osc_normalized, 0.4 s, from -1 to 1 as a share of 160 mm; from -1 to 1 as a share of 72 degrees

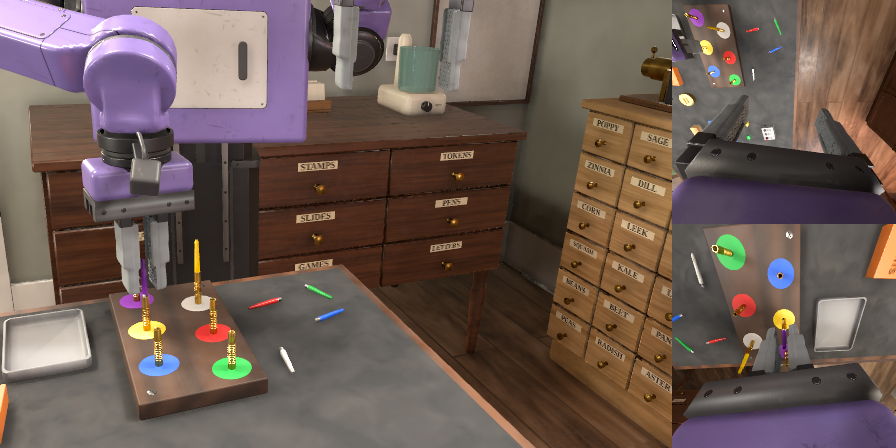R 535 -77 881, 0 0 -100, 31 -95 0, 16. L 563 168 1091, 0 0 -100, 0 100 0, 94. Camera 1166 -35 1179, -91 23 -36, 22 97 5

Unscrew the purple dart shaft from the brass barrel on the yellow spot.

[0.001, -0.001, 0.006, 0.000, 0.000, -0.612, 0.66, 0.000, 0.000, 0.000, 0.000, 0.000, 0.000, -1.00]
